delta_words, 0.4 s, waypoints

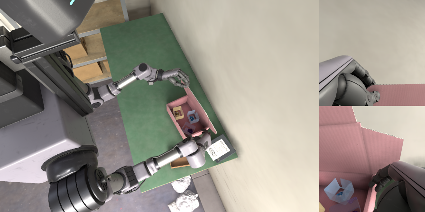R 182 960 294, -25 78 57, 94 5 34, 66, tips 15 6 124, 24 87 126, 5 86 125, -11 40 66, -27 38 60. L 115 774 503, 74 40 -54, -62 72 -30, 0, tips 20 -45 122, 21 -58 126, 5 -52 126, -12 -43 56, -28 -40 51. Base. Camera 1057, -3 90 44, 100 3 0

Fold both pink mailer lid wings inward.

R left 2 down 9 near 1 tipright 1 close 15t490516499i500501500m500500500r500500500l500500500 L left 2 down 30 away 1 tipaway 8 tipright 15t499485493i499514495m500512494r500500500l500500500 B500500500
